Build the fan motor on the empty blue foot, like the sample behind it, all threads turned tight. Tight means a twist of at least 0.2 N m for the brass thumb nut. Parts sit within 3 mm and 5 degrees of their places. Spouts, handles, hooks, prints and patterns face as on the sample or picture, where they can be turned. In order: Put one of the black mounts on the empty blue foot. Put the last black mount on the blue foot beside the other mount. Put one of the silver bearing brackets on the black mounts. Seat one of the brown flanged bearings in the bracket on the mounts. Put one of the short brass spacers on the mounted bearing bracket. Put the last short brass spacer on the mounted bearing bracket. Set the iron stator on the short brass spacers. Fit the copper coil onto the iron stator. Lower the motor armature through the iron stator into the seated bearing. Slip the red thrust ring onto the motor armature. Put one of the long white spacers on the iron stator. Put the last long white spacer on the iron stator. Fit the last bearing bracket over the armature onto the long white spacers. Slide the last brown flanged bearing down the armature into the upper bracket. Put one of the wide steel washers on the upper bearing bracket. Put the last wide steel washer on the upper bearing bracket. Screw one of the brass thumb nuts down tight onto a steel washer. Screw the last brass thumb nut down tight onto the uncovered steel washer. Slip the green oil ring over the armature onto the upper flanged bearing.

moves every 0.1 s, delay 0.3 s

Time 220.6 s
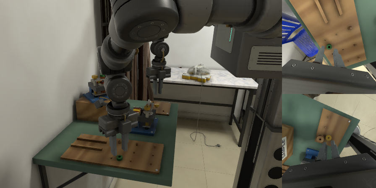C521 R520588485500600500593500537014e507487533 L483602385500600500578500562028e500496338

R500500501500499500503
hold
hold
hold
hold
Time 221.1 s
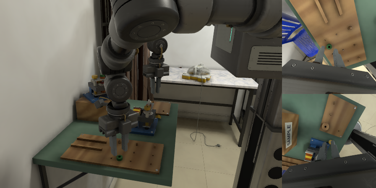C521 R516583471500600500593500537014e506483523 L483602385500600500578500562028e500496338

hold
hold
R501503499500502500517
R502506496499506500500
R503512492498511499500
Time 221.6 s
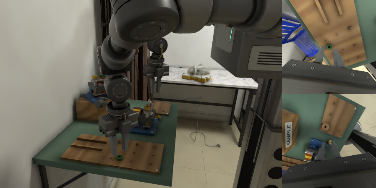C521 R516583471500600500593500538017e506483523 L483602385500600500578500562028e500496338

R504517490498515499500
R505521488497518500500
R506522487497520500500
R506523486497521500500
R505523486497520500500
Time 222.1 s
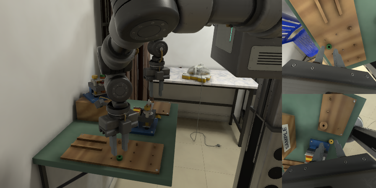C521 R517587469501600498597499525034e505488522 L483602385500600500578500562028e500496338

R505521488497518500500
R504518490497516501500
R503513493498512501500
R502508495499507500500
R501503497499503500500
